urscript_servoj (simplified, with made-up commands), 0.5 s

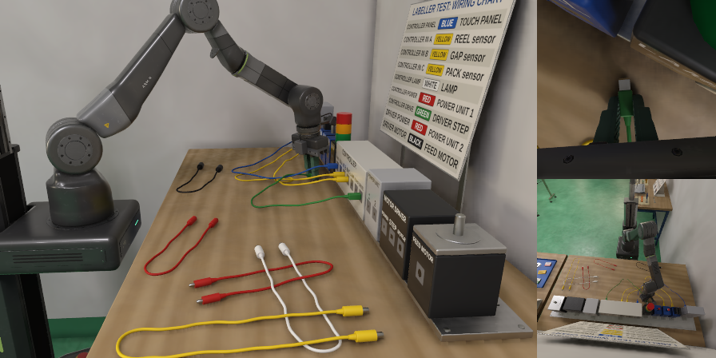R joints -23 53 67 2 52 -10, 663 192 867, 12 8 -99, 54 -84 0, 14. Torso joints 432. Base. Camera 455 -1025 1242, 6 95 -30, 100 -7 -1
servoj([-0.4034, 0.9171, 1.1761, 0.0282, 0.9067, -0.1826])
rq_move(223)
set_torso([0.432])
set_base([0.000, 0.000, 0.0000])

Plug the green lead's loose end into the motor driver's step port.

servoj([-0.3514, 0.8165, 1.2068, 0.0296, 0.9539, -0.1902])
rq_move(255)
set_base([0.000, 0.000, -0.0001])
